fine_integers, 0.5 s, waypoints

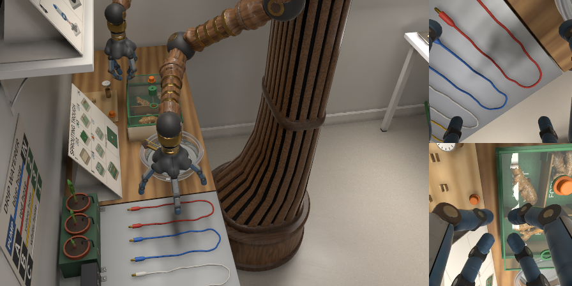R 598 -209 1000, -1 1 -100, -63 78 1, 36, tips 0 -27 178, 28 1 179, 0 28 179, -27 0 179. L 479 421 943, 0 0 -100, 0 -100 0, 195, tips 0 110 179, 110 0 179, 0 -110 179, -110 0 179. Base. Camera 586 1460 2138, -17 -71 -69, -98 21 2
59783,-20926,100046,10453,-29560,-202,3560,0,-2747,17837,2751,54,17856,25,2773,17880,-2735,46,17880,47924,42097,94336,-31389,4,40,19540,0,10969,17886,10980,0,17880,-1,-10981,17880,-10982,-1,17880,0,0,0

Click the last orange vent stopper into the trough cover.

67402,-18729,89969,11579,-29254,27,3541,0,-2697,17842,2760,55,17852,25,2761,17883,-2815,45,17881,47882,42088,94368,-31403,3,39,19540,0,10969,17886,10980,0,17880,-1,-10982,17880,-10984,-1,17878,-2,-4,2
